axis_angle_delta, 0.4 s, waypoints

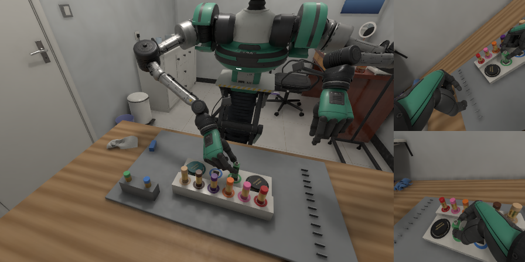R 517 38 866, -1 70 -71, 100 1 -1, 6, tips 15 32 125, 15 62 125, 7 45 63, -10 42 56, -22 42 51. L 427 243 971, -1 -1 -100, -100 -1 1, 15, tips 15 -26 125, 16 -68 126, 6 -43 74, -10 -40 66, -21 -39 60. Base. Camera 928 51 1292, -77 -26 -59, -32 95 0

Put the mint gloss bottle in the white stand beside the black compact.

right position: -0.1 0.0 -0.6; rotation: -0.09 0.37 -0.93 0.1; gripper: 0.0; thumb: 0.1 1.4 -0.4; index: 0.2 -1.4 -0.5; middle: 0.0 0.0 0.0; ring: 0.0 -0.1 0.1; little: 0.0 0.0 0.0
left position: 0.0 0.0 0.0; thumb: 0.0 0.0 0.0; index: 0.0 0.0 0.0; middle: 0.0 0.0 0.0; ring: 0.0 0.0 -0.1; little: 0.0 0.0 0.0
base: 0.0 0.0 0.0
